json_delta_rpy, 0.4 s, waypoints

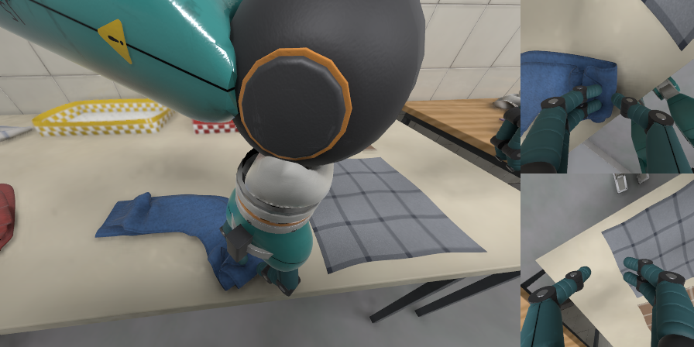R 367 -354 927, 0 -1 -100, 33 94 -1, 45, tips 0 -31 146, 12 30 147, -12 30 147. L 303 6 801, 12 11 -99, -70 -69 -16, 13, tips 0 14 143, 12 -15 145, -12 -15 145. Base. Head 0 40. Camera 193 0 1050, 77 0 -64, 0 -100 0

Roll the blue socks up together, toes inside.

{"right": {"position": {"x": 0.0, "y": -0.7, "z": -0.2}, "thumb": {"thumb_x": 0.0, "thumb_y": -0.1, "thumb_z": 0.0}, "index": {"index_x": 0.0, "index_y": 0.1, "index_z": -0.1}, "middle": {"middle_x": 0.0, "middle_y": 0.1, "middle_z": -0.1}}, "left": {"position": {"x": 1.6, "y": 1.5, "z": 1.0}, "rotation": {"roll": -5.2, "pitch": 5.7, "yaw": -0.3}, "grip": 0.00, "thumb": {"thumb_x": 0.0, "thumb_y": -14.6, "thumb_z": -4.8}, "index": {"index_x": 0.0, "index_y": 12.3, "index_z": -2.9}, "middle": {"middle_x": 0.0, "middle_y": 11.3, "middle_z": -2.8}}, "base": {"forward": 0.0, "left": 0.1, "turn_left": 0.0}, "head": {"pan": -0.1, "tilt": 0.0}}
